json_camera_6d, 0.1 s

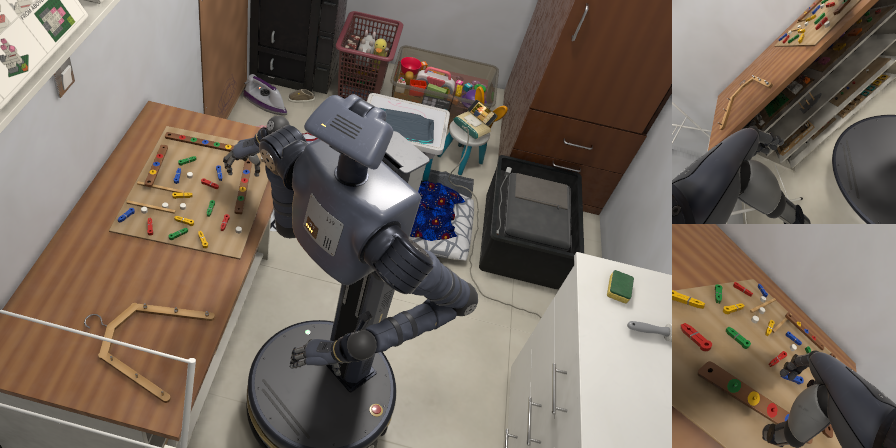R -306 -173 2176, -12 66 75, -99 -12 -5, 71, tips 15 3 124, 24 88 125, 6 92 125, -10 40 66, -21 39 60. L -50 380 1787, -11 66 75, 93 33 -15, 96, tips 15 12 123, 21 -106 124, 4 -106 125, -13 -107 122, -28 -104 102. Base. Camera 1622, 11 -66 -74
{"right": {"position": [-0.306, -0.173, 2.176], "rotation": [-0.051, 0.747, -0.663, -0.992, -0.116, -0.053], "gripper": 0.071, "thumb": [0.015, 0.003, 0.124], "index": [0.024, 0.088, 0.125], "middle": [0.006, 0.092, 0.125], "ring": [-0.010, 0.040, 0.066], "little": [-0.021, 0.039, 0.060]}, "left": {"position": [-0.050, 0.380, 1.787], "rotation": [0.344, -0.679, 0.648, 0.932, 0.329, -0.150], "gripper": 0.096, "thumb": [0.015, 0.012, 0.123], "index": [0.021, -0.106, 0.124], "middle": [0.004, -0.106, 0.125], "ring": [-0.013, -0.107, 0.122], "little": [-0.028, -0.104, 0.102]}, "base": [0.000, 0.000, 0.000]}

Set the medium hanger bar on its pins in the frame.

{"right": {"position": [-0.311, -0.153, 2.195], "rotation": [-0.051, 0.748, -0.662, -0.992, -0.116, -0.054], "gripper": 0.050, "thumb": [0.015, 0.016, 0.124], "index": [0.024, 0.076, 0.125], "middle": [0.006, 0.080, 0.125], "ring": [-0.010, 0.040, 0.066], "little": [-0.021, 0.039, 0.060]}, "left": {"position": [-0.051, 0.380, 1.787], "rotation": [0.344, -0.679, 0.648, 0.932, 0.329, -0.150], "gripper": 0.096, "thumb": [0.015, 0.012, 0.123], "index": [0.021, -0.106, 0.124], "middle": [0.004, -0.106, 0.125], "ring": [-0.013, -0.107, 0.122], "little": [-0.028, -0.104, 0.102]}, "base": [0.000, 0.000, 0.000]}
